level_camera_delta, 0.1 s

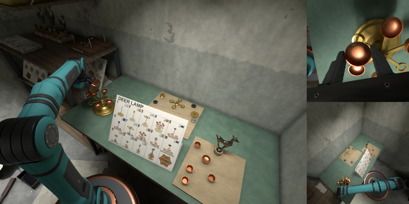R -427 642 763, 0 100 0, 26 0 97, 45. Camera 805, 2 67 74, 100 -2 0

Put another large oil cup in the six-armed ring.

R500535500500500500488
